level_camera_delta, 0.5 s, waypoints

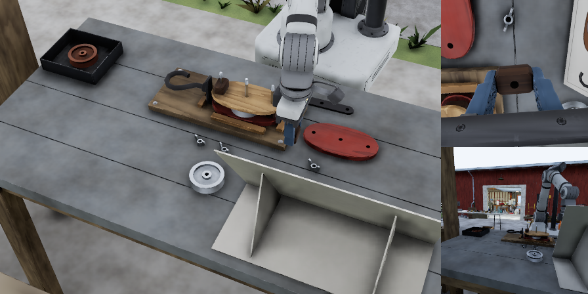R 123 1007 969, -1 100 0, -39 0 -92, 39. Base. Camera 1932, -3 73 68, 100 4 0

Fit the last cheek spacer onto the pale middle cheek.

R478447581500500500488 B500500500
